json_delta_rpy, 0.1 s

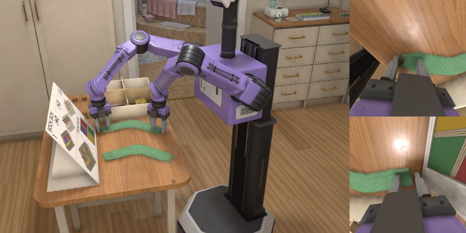R 574 -228 17, -5 0 -100, 100 -1 -5, 38. L 339 -108 17, 3 -3 -100, 58 -81 4, 49. Base. Camera 864 1317 917, -34 -81 -48, -92 40 -1

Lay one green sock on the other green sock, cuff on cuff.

{"right": {"position": {"x": -2.0, "y": -0.1, "z": -0.9}, "grip": 0.32}, "left": {"position": {"x": 1.3, "y": -2.2, "z": -0.6}, "rotation": {"roll": 0.3, "pitch": -0.2, "yaw": 0.0}, "grip": 0.38}}
